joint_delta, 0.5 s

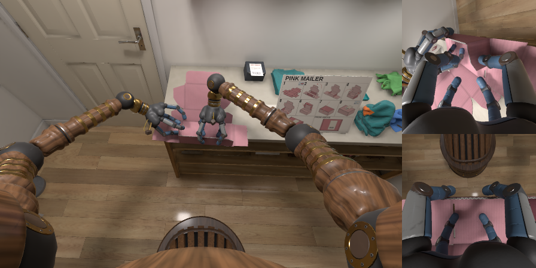R joints 24 49 -77 75 70 -106 9, 593 -50 858, -46 5 -89, 68 66 -32, 90, tips 0 -55 178, 55 0 179, -1 54 179, -53 0 178. L joints 57 58 -103 83 116 -58 -42, 652 113 891, -7 -81 -58, -65 47 -60, 67, tips 0 44 179, 43 0 179, 0 -43 179, -43 0 179. Torso joints 448. Base. Head 0 58. Camera 104 2 1678, 53 0 -85, 0 -100 0

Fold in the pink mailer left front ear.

R497496502483508503488506t500501500i500500499m499507502r479506504 L474496495519483537536497t500498499i500500499m500500499r499500499 T499 B500500500
